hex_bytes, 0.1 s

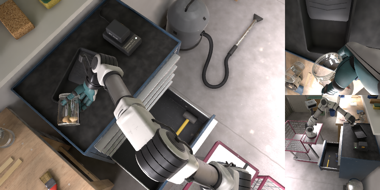R -295 874 257, -79 19 -58, 14 98 13, 79, tips 14 0 125, 20 97 127, 4 92 125, -12 94 121. Camera 1673, -1 95 32, 100 1 0

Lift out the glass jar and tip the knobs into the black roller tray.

8167F57F28637F289952F8008008007FB8107FF800800800800800800
